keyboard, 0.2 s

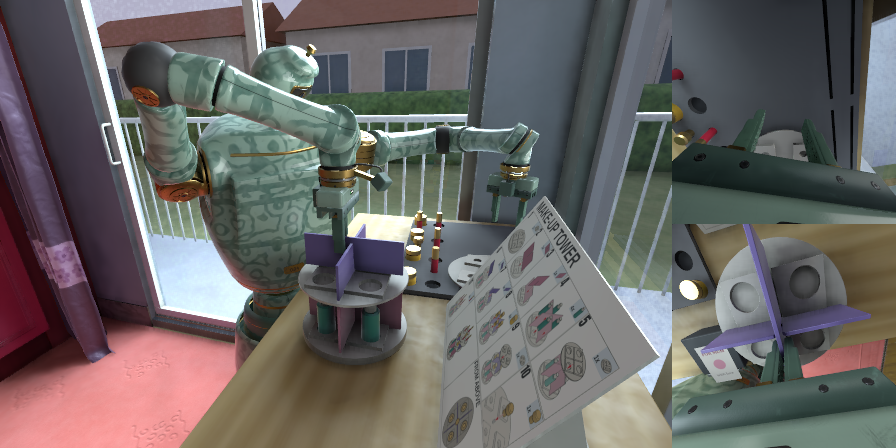R -1 285 611, 0 100 0, -31 0 -95, 4. L 451 360 899, 0 100 0, 72 0 -70, 52. Base. Camera 469, -1 37 93, 100 4 0

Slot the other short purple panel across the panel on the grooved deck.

R> f6 s1 x4
